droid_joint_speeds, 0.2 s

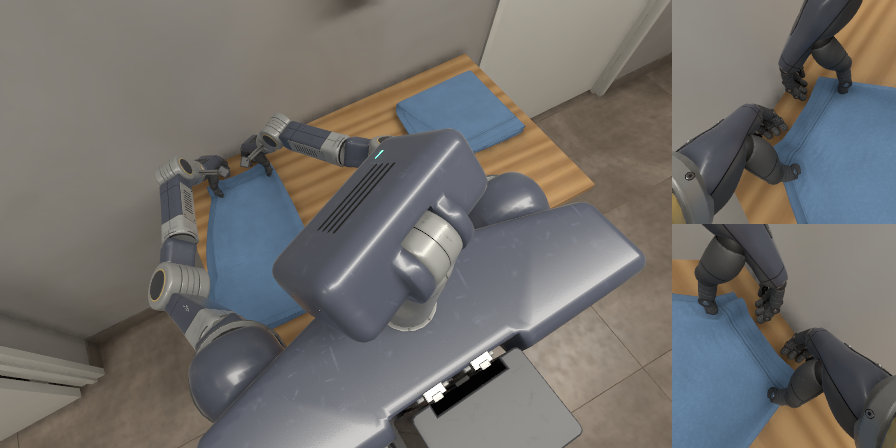R joints -4 66 -67 26 58 -43 8, 697 11 817, -6 4 -100, 93 37 -4, 58, tips 15 11 124, 21 83 126, 4 84 125, -13 84 121, -27 86 109. L joints 14 64 -59 31 70 -51 -27, 698 127 826, -7 -4 -100, -84 55 3, 58, tips 15 -10 124, 21 -84 125, 4 -83 126, -13 -84 122, -28 -86 109. Torso joints 587. Base. Camera -51 105 1794, 42 -17 -89, -51 -86 -7

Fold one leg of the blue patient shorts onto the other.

[0.00, 0.00, 0.00, 0.00, 0.00, 0.00, 0.00, 0.41, 0.000, 0.000, 0.000, 0.000, 0.000, 0.000, 0.000, 0.000, 0.000, 0.000, 0.000, 0.000, 0.000, 0.000, 0.000, -0.01, 0.00, 0.01, -0.02, 0.01, 0.01, -0.02, 0.39, 0.000, 0.000, 0.000, 0.000, 0.000, 0.000, 0.000, 0.000, 0.000, 0.000, 0.000, 0.000, 0.000, 0.000, 0.000, 0.000, 0.000, 0.000, 0.00]
